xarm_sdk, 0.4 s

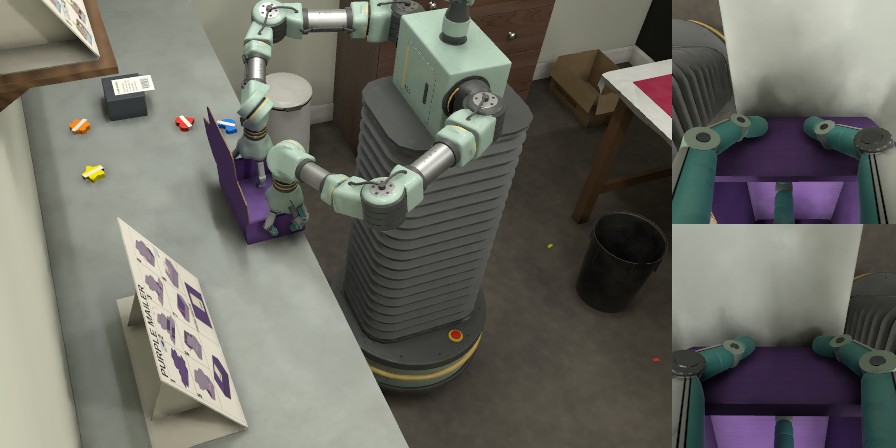R 509 -102 881, 1 -8 -100, -88 47 -5, 64, tips 0 -40 147, 34 20 146, -34 20 146. L 503 120 896, 1 -8 -100, 85 53 -4, 43, tips 0 30 146, 25 -12 145, -26 -15 145. Base. Camera 933 1374 2269, -29 -63 -72, -93 36 6
right.set_servo_cartesian([509.3, -102.5, 880.5, -177.2, -3.9, -118.3])
right.set_gripper_position(380)
right.move_thumb(0.0, -40.0, 147.0)
right.move_index(34.3, 19.9, 146.5)
right.move_middle(-34.4, 19.7, 146.2)
left.set_servo_cartesian([502.6, 120.2, 896.2, -177.8, 4.3, 121.9])
left.set_gripper_position(255)
left.move_thumb(0.0, 29.9, 145.7)
left.move_index(24.6, -12.2, 145.1)
left.move_middle(-26.5, -15.2, 145.4)
base.move(0.0, 0.0, 0.0)

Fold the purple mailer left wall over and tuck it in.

right.set_servo_cartesian([508.3, -102.7, 871.9, -176.9, -5.1, -118.4])
right.set_gripper_position(449)
right.move_thumb(0.0, -40.0, 146.0)
right.move_index(33.2, 20.7, 146.4)
right.move_middle(-50.4, 26.7, 149.2)
left.set_servo_cartesian([502.8, 122.5, 887.7, -178.9, 2.1, 121.9])
left.set_gripper_position(139)
left.move_thumb(0.0, 24.4, 144.6)
left.move_index(18.7, -10.9, 144.1)
left.move_middle(-21.7, -12.6, 144.3)
base.move(0.1, 0.0, 0.0)
